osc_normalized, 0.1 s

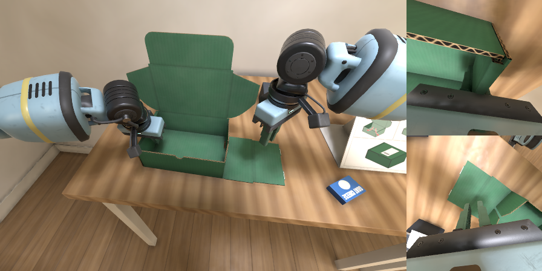R 495 -162 967, 1 0 -100, -61 79 -1, 16. L 561 163 880, 32 -5 -95, 16 99 0, 9. Base. Head 1 47. Camera 196 0 1301, 68 1 -74, 1 -100 0

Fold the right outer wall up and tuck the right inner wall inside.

[-0.010, -0.083, -0.030, 0.000, -0.002, -0.179, 0.83, 0.000, 0.000, 0.000, 0.000, 0.000, 0.000, 1.00, -0.002, 0.001, 0.001, 0.000, 0.000]
